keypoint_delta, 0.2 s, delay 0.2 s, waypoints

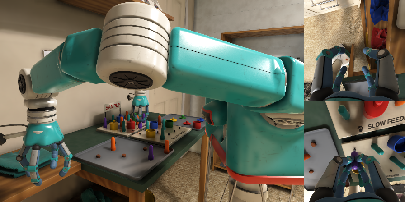R -58 268 1011, -1 100 0, 100 1 5, 9, tips 0 -10 123, 11 0 122, 0 12 123, -11 0 122. L -252 252 453, 0 100 0, -100 0 -5, 60, tips 0 37 123, 37 0 123, 0 -37 123, -37 0 123. Base. Camera 363, 0 16 99, 100 -1 0

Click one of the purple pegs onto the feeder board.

R498520499509500502491500502t500527479i464500468m500462467r534500469 L499499501498501498507500499t500501500i501500500m500500500r500500500 B500500501
